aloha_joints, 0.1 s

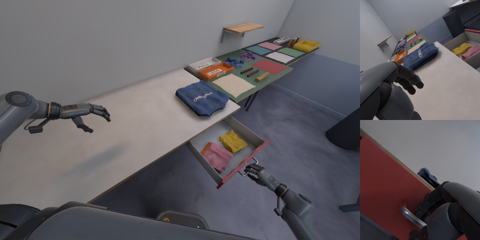R joints -15 36 -11 64 -35 57 48, 420 -341 709, 47 42 -78, 56 54 63, 18, tips 17 30 123, 25 65 124, 6 65 125, -14 65 121. L joints -32 67 36 116 114 -65 -43, 420 426 1009, 11 -24 -96, -72 65 -24, 70, tips 17 -4 124, 27 -90 125, 6 -90 125, -16 -90 121. Torso joints 684. Base. Head 9 49. Camera 128 12 1436, 65 10 -75, 15 -99 0
[-0.557, 1.173, 0.636, 2.020, 1.988, -1.140, -0.744, 0.73, 0.017, -0.004, 0.124, 0.027, -0.090, 0.125, 0.006, -0.090, 0.125, -0.016, -0.090, 0.121, -0.269, 0.627, -0.185, 1.109, -0.608, 0.989, 0.845, 0.19, 0.017, 0.030, 0.123, 0.025, 0.065, 0.124, 0.006, 0.065, 0.125, -0.014, 0.065, 0.121, 0.684, 0.000, 0.000, 0.000, 0.150, 0.849]

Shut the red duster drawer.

[-0.558, 1.173, 0.636, 2.021, 1.987, -1.140, -0.744, 0.73, 0.017, -0.004, 0.124, 0.027, -0.090, 0.125, 0.006, -0.090, 0.125, -0.016, -0.090, 0.121, -0.270, 0.626, -0.185, 1.108, -0.607, 0.989, 0.845, 0.15, 0.017, 0.034, 0.124, 0.025, 0.063, 0.125, 0.006, 0.066, 0.125, -0.014, 0.065, 0.121, 0.684, 0.000, 0.000, 0.000, 0.151, 0.849]
